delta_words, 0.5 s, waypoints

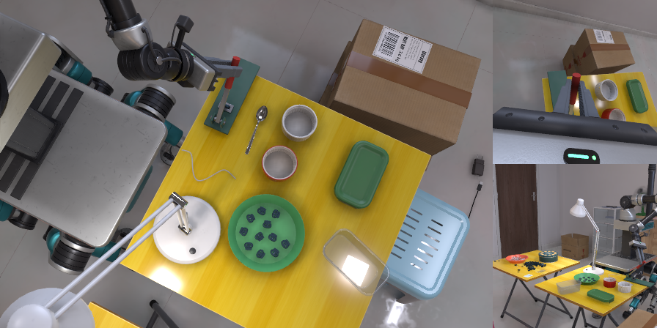R -31 979 424, 59 76 28, 68 -29 -67, 17. Camera 1126, 0 98 19, 100 0 0

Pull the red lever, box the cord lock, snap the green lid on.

R right 14 down 51 away 34 tipnear 22 tipleft 10 close 17
